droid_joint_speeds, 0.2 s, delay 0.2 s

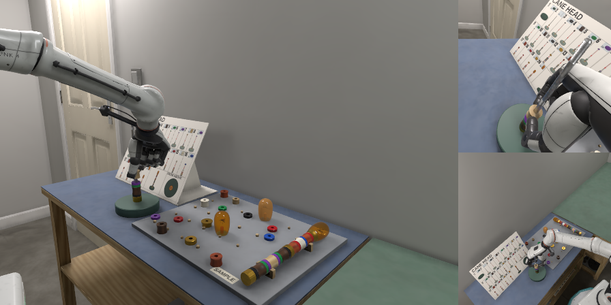R joints -16 6 107 26 61 -72, 519 285 112, -22 15 -96, 59 81 -1, 11, tips 25 43 154, 25 86 156, 9 64 89, -15 61 79, -31 59 72. Torso joints 328. Base. Camera 220 -689 429, 54 80 -24, 83 -56 0

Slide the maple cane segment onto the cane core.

[0.00, 0.01, 0.01, 0.02, -0.02, -0.01, 1.00, 0.000, 0.000, 0.000, 0.000, 0.000, 0.000, 0.000, 0.000, 0.000, 0.000, 0.000, 0.000, 0.000, 0.000, 0.000, 0.000, 0.000, 0.000, 0.00]
